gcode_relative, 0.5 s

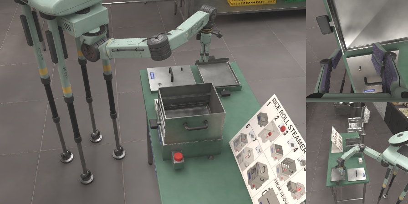R 550 463 116, -1 -1 -100, 65 -76 0, 70. Base. Camera 1440 -833 1125, -53 54 -65, 72 69 -1

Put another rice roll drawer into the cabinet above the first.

G91 G1 X-9.2 Y90.1 Z-17.1 A-0.1 B0.0 C9.7 S69.5
